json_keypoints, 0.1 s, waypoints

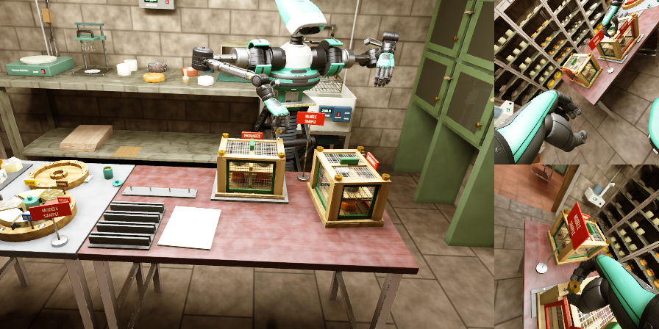R 453 -238 235, 0 0 -100, 85 53 0, 19, tips 15 30 124, 24 64 125, 7 65 125, -10 43 56, -22 41 51. L 323 306 384, 0 0 -100, -79 61 0, 32, tips 15 -24 124, 21 -70 125, 4 -70 125, -13 -71 122, -28 -73 109. Base. Camera 1677 -761 766, -84 27 -47, 28 96 3
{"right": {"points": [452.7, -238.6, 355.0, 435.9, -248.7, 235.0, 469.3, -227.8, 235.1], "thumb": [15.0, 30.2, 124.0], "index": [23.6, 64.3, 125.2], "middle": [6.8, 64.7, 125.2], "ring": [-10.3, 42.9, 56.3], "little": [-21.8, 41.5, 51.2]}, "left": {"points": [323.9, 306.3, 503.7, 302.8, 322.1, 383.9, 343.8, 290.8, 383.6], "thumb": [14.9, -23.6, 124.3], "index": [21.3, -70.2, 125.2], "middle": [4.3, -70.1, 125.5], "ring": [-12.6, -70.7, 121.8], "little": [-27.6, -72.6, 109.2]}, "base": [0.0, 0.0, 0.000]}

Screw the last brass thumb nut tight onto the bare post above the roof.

{"right": {"points": [452.3, -237.1, 338.7, 441.5, -243.4, 218.7, 462.9, -230.0, 218.7], "thumb": [16.2, 42.7, 120.2], "index": [22.6, 57.8, 123.3], "middle": [6.6, 58.7, 123.1], "ring": [-10.4, 43.2, 56.1], "little": [-21.1, 40.6, 51.8]}, "left": {"points": [323.8, 306.2, 504.0, 302.5, 322.4, 384.2, 343.4, 291.0, 383.8], "thumb": [14.7, -22.7, 124.3], "index": [21.3, -71.0, 125.0], "middle": [4.3, -70.2, 125.5], "ring": [-12.6, -70.5, 121.7], "little": [-27.8, -72.0, 109.2]}, "base": [0.2, -0.2, 0.000]}
